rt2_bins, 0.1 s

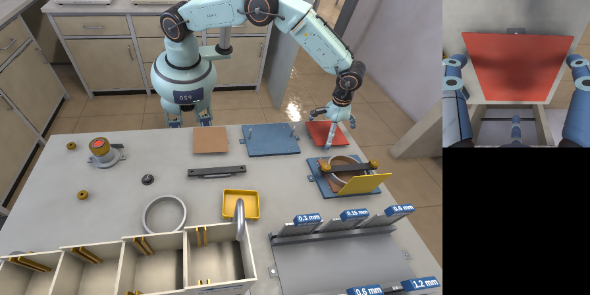R 446 513 847, 2 16 -99, -80 60 8, 142, tips 0 -92 141, 80 46 140, -79 46 141. Base. Camera 929 -84 1457, -62 18 -76, 24 97 4

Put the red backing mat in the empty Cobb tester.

0 128 127 127 124 128 128 0 128 128 128 128 128 128 128 128 128 128 128 128
